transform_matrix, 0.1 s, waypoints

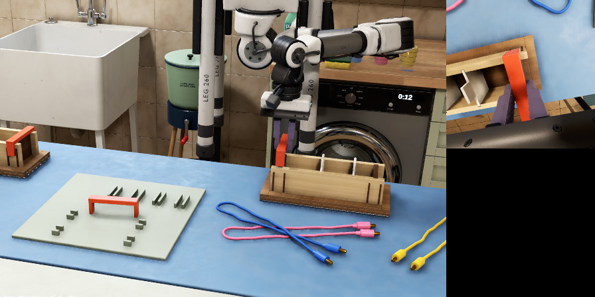R 554 81 127, 0 0 -100, -13 -99 0, 19. Base. Camera 1984 63 721, -92 -8 -39, -10 100 2
matrix: 0.992 -0.129 0.003 0.554 -0.129 -0.992 0.003 0.081 0.002 -0.004 -1.000 0.127; gripper: 0.019
base: 0.000 0.000 0.000

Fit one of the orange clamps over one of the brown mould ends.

matrix: 0.992 -0.128 0.002 0.554 -0.128 -0.992 0.003 0.081 0.002 -0.004 -1.000 0.121; gripper: 0.000
